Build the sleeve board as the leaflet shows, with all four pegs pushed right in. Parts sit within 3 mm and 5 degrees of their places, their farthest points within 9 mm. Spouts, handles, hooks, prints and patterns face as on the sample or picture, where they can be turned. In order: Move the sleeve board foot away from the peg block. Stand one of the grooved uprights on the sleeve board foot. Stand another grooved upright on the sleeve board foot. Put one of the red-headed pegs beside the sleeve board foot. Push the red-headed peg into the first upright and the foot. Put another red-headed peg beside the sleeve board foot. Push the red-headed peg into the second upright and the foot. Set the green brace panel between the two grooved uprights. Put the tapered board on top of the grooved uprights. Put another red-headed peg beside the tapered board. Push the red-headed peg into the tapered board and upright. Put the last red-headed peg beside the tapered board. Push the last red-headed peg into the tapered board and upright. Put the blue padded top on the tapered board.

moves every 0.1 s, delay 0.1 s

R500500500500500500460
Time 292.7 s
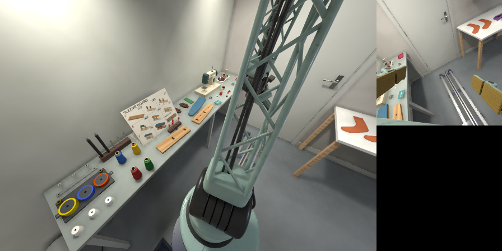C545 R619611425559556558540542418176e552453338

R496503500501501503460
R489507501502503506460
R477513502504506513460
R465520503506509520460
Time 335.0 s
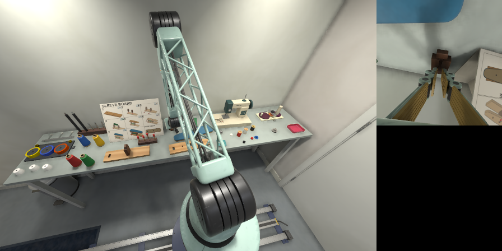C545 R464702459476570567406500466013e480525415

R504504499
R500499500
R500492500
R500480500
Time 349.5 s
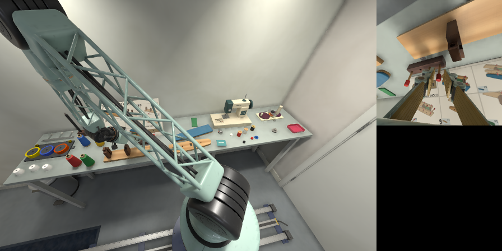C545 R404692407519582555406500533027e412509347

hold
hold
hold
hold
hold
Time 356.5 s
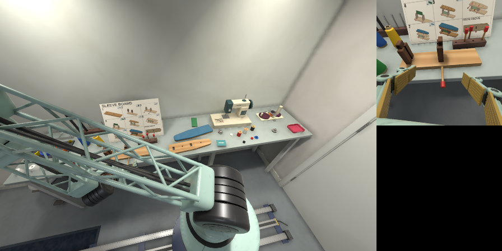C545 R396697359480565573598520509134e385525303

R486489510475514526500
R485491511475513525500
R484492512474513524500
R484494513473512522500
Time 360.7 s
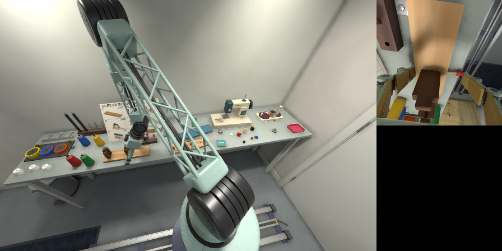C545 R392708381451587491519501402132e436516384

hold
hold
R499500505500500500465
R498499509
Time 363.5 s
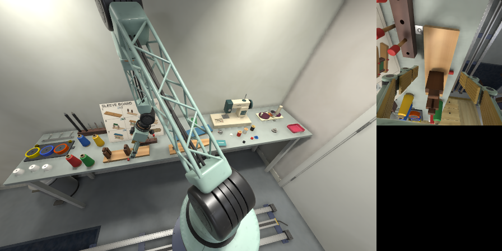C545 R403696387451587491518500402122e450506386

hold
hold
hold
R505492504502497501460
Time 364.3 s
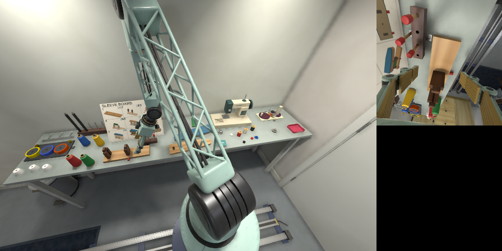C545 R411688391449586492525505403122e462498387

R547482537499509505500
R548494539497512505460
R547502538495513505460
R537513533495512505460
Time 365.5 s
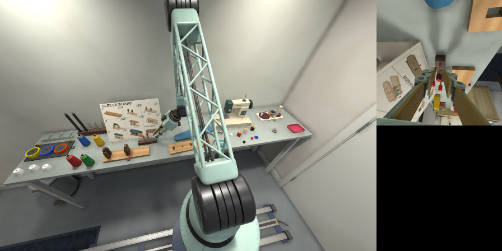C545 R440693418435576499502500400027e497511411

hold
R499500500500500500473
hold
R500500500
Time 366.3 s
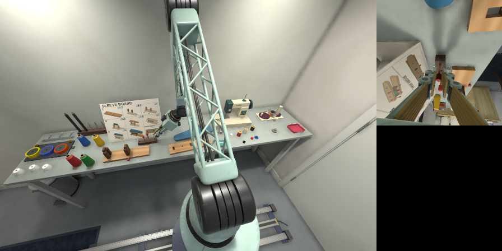C545 R440693418435576499501500400013e496511410

R500495500
R500489500
R500484500
R500482500
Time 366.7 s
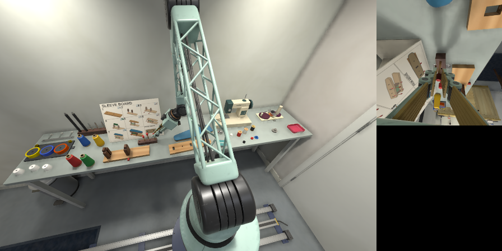C545 R440690418435576499501500400013e497508409

R499484500
R498489498501499498500
R494491492503495493500
R489491485505491488500
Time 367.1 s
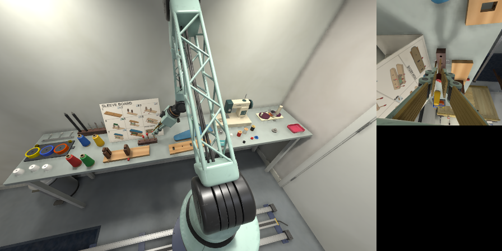C545 R439684417437578499503501400013e497502404

R484494478506488484500
R481498473507486483500
R479500471508485483500
R479501469508485484500
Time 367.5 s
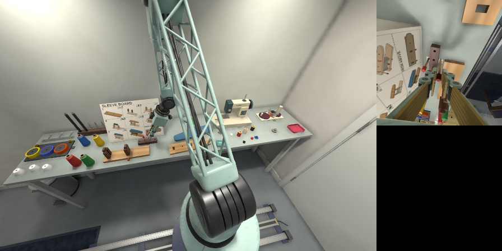C545 R432681407455589497522508403013e482491390

R479503467507486485500
R478504468507486486500
R478504468507486487500
R478505468507486488500
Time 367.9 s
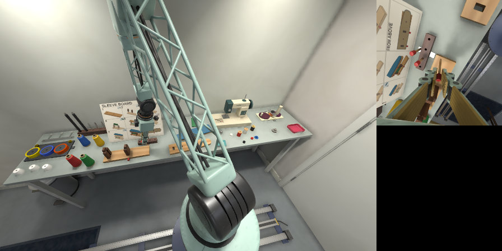C545 R423683393476597501545512412013e462486373

R478505469508486489500
R477505470509485490500
R477505470509485490500
R477505471509486491500
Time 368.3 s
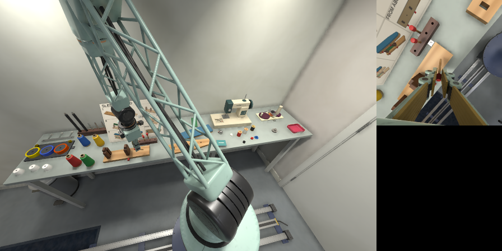C545 R413685380491599510565513425013e443486357

R475506472509486491500
R474506473510484492500
R471506474511483493500
R469506474512483494500
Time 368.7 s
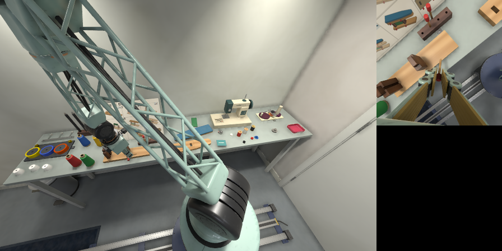C545 R403687368500597523582513444013e426489339

R467508474513482493500
R464509475514481493500
R463511476515480494500
R460512477516479495500
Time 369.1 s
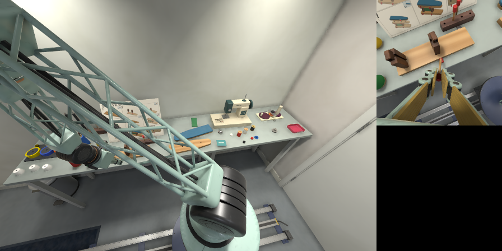C545 R388691357502591542595511472013e409497318

R458514477518478495500
R460517479519478495500
R463519483520480496500
R471519489519483497500
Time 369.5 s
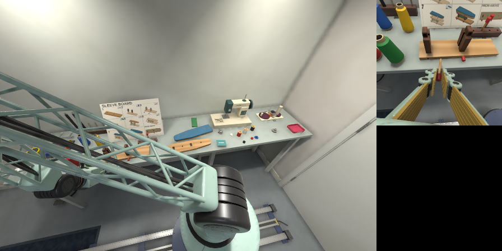C545 R371698347493577563600505505013e392512295

R481520497514488499500
R490518503508493500500
R496514505
R500509504
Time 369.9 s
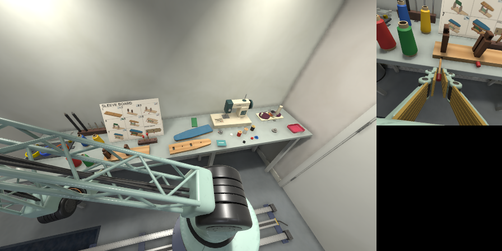C545 R363705346485566574598500520013e380531283

R501504503
hold
hold
hold
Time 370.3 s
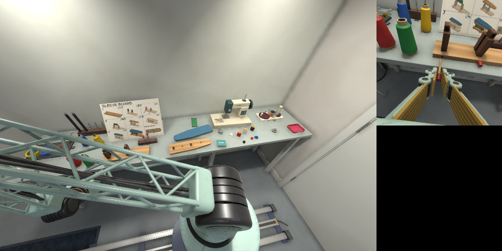C545 R363707347484566574598500521013e379534284

R501500505501501500500
R502500508
R501500508
R500499505
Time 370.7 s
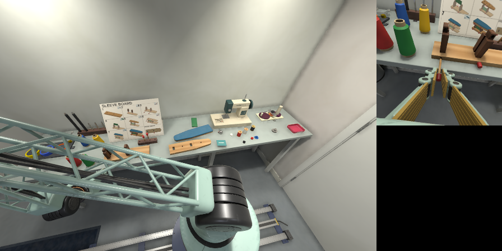C545 R363707349485565575598500520013e379534285

R499500504
R499500505
R498500506500502501500
R498500505500503501500
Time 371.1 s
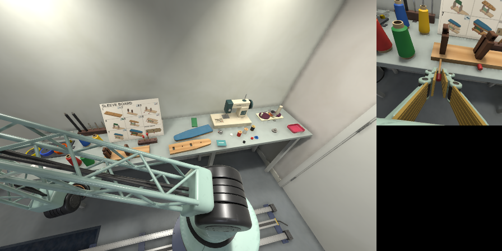C545 R363707351485565575598500520013e379534287

R499500501
R501500497501499500500
R501500497501498500500
hold
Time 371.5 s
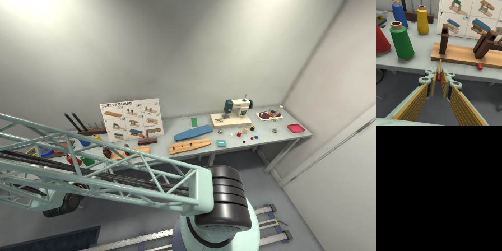C545 R363707351486565575598500518013e379534288

hold
R500499501500500500540
R500499501500500500540
R500499502500500500540
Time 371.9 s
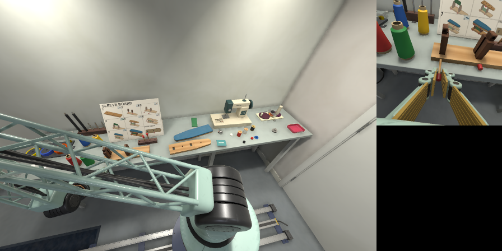C545 R363707351486565575598500519013e379534288

R500499501500500500540
R500495500500500500540
R500488499500500500540
R501479499498503502540
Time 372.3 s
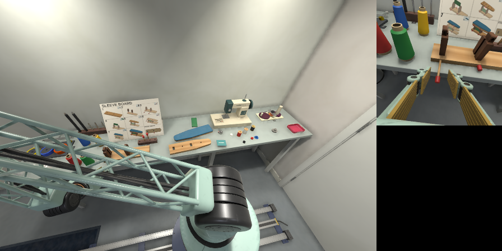C545 R363706352486565575598500519052e379533288

R502473499495508505540
R504469498491515510540
R504471498486522515540
R503474499483526518540
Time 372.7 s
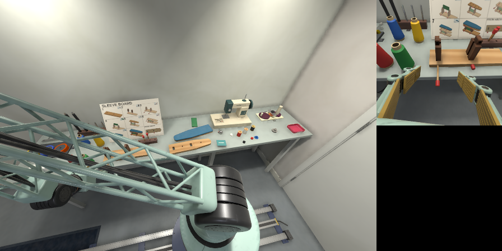C545 R364693351489571570599513502117e387519290

R502477501481528518540
R498481503479528518537
R495485507477527518500
R492491512476524517500
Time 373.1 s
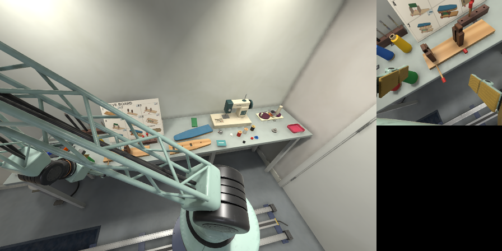C545 R364685351493583555587532462167e401501300

R490496516476520517500
R489504520476516515500
R491512522476513514500
R493523524477513514500
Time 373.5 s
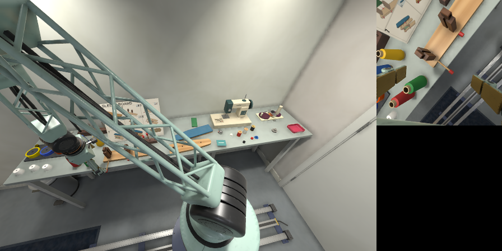C545 R360684358484596524559529425175e413493319

R496530524477515514500
R497533522477517514500
R500533519479519514500
R500525516484516511500
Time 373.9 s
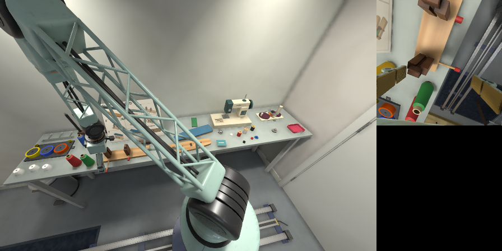C545 R359697367469595499534510406175e416503345

R500516511490511508500
R500507505495505505500
R500503502
hold
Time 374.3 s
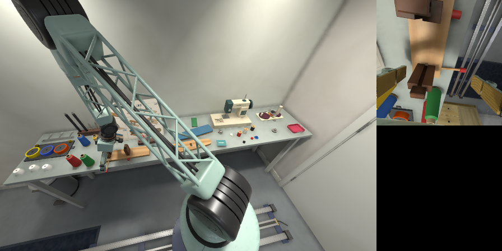C545 R359703371460591492520500402175e417512359

hold
R495506499501501499500
R490512497502502499500
R491517497
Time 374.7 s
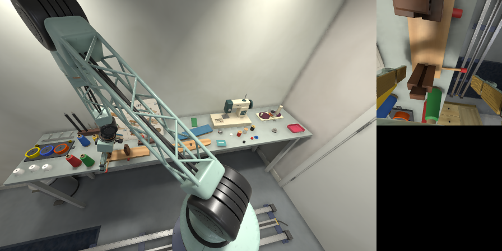C545 R357705370460591493519501402175e416513359

R497516499
R501512501
R501509500
hold
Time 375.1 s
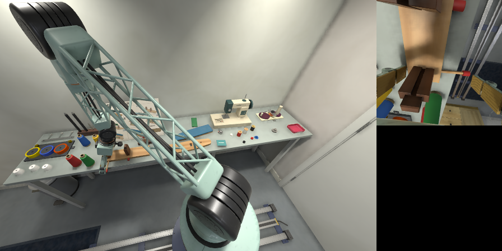C545 R356710370460591494518502402175e412518359

R500502500
hold
hold
R501498500500500500484
R502495500
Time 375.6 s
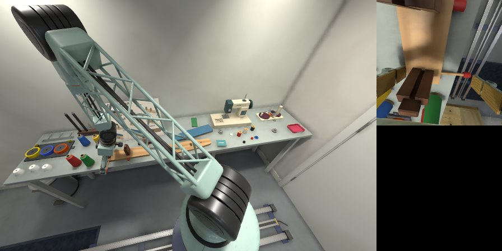C545 R356712370460591494518502402175e412519360

hold
R501498500
hold
R500500500501500500500
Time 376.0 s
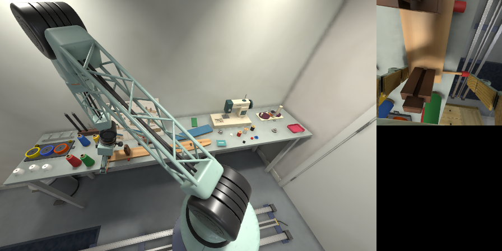C545 R357710370460591494518502402160e413518360

hold
hold
R500496506499500500476
R500493511
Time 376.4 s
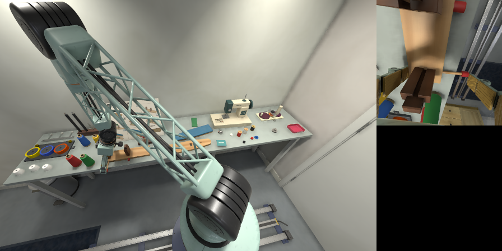C545 R357710370460591494518502402160e412518359

R501493510499500500500
R500496504499500500500
hold
hold
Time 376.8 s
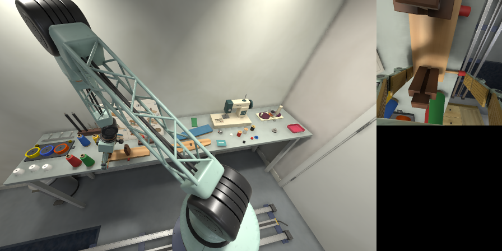C545 R357708373460591493518500402139e415516362

hold
hold
hold
hold
R499500506500500500460
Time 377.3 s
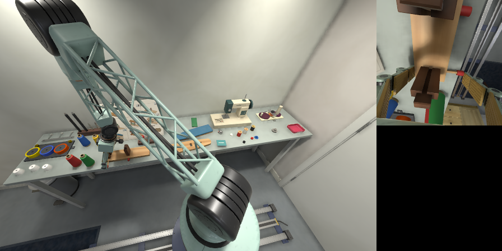C545 R357708373460591493518500402136e415516362

R499499511500500500460
R499499511500500500460
R499499508500500500463
hold
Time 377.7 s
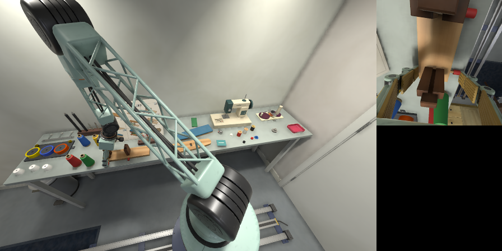C545 R356707377460591492518500402109e416516363

hold
hold
hold
R500500500500500500500
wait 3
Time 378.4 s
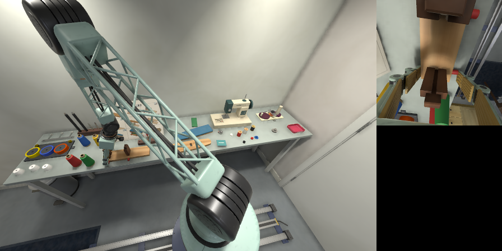C545 R357707377460591492518499402104e417516364

R500500500500500500518
hold
hold
hold
hold
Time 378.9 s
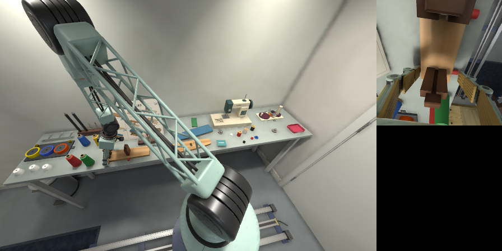C545 R357707377460591492518499402118e417516364

hold
R500499500
R501495501501500500500
R505489501
R519485503
